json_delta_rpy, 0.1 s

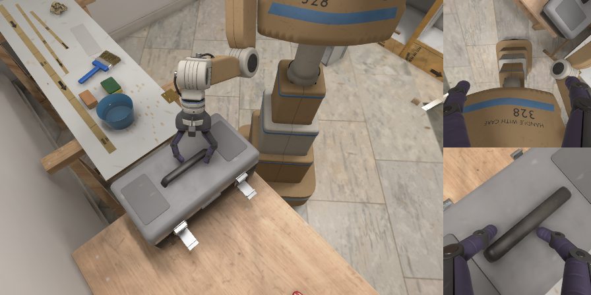R 490 -374 202, 50 -1 -87, 5 -100 4, 54, tips 0 -36 146, 0 34 146. L 280 -52 565, 0 0 -100, 0 -100 0, 126, tips 0 75 146, 0 -74 147. Camera 845 -266 894, -50 -4 -87, -7 100 0

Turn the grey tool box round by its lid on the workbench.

{"right": {"rotation": {"roll": 0.0, "pitch": 0.0, "yaw": 4.2}, "grip": 0.43}}
